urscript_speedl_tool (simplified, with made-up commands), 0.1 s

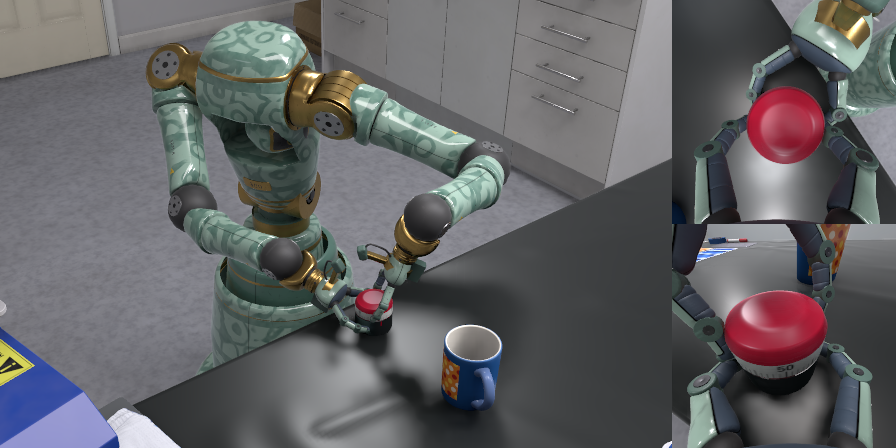R 54 771 957, 82 32 -47, -49 -1 -87, 50, tips 0 -34 96, 0 26 96. L 57 746 959, -41 91 2, 5 0 100, 50, tips 0 32 96, 0 -29 97. Camera 786, 0 53 85, 100 0 0

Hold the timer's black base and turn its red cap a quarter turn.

right: speedl(in_tool([0.000, 0.000, 0.000, 0.00, 0.00, 0.00]), a=5)
right: rq_move(148)
right: set_thumb([0.000, 0.000, 0.000])
right: set_index([0.000, 0.000, 0.000])
left: speedl(in_tool([-0.004, -0.001, -0.002, -0.28, 0.00, 0.61]), a=5)
left: rq_move(147)
left: set_thumb([0.000, 0.000, 0.000])
left: set_index([0.000, 0.000, 0.000])
